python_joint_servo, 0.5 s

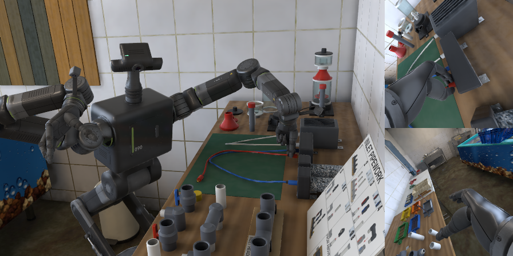R joints 37 117 20 139 -103 102 -19, 362 -414 306, 87 -10 -48, -16 -99 -7, 96, tips 15 -12 123, 21 106 124, 4 106 125, -13 107 122, -28 104 102. L joints 133 42 -128 83 -74 101 -23, 527 352 49, 14 -17 -98, 58 -79 22, 8, tips 14 -34 124, 24 -58 126, 7 -56 126, -10 -42 56, -22 -42 51. Torso joints 170. Base. Camera 1239 -804 669, -69 64 -35, 70 71 -7
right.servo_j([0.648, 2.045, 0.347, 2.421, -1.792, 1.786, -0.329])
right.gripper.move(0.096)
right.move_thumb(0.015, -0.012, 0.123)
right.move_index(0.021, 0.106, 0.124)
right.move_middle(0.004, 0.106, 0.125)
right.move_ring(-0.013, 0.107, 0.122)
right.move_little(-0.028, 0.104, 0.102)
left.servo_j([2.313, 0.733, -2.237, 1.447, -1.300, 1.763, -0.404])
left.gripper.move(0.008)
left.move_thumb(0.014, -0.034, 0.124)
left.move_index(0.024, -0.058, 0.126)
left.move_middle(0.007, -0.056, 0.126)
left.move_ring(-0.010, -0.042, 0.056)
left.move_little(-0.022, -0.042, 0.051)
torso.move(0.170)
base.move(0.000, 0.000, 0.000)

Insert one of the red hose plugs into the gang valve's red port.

right.servo_j([0.648, 2.044, 0.346, 2.422, -1.793, 1.787, -0.329])
left.servo_j([2.323, 0.742, -2.232, 1.479, -1.309, 1.755, -0.377])
left.gripper.move(0.001)
left.move_thumb(0.015, -0.034, 0.123)
left.move_index(0.024, -0.061, 0.125)
left.move_middle(0.006, -0.061, 0.125)
left.move_ring(-0.010, -0.041, 0.061)
left.move_little(-0.021, -0.040, 0.058)
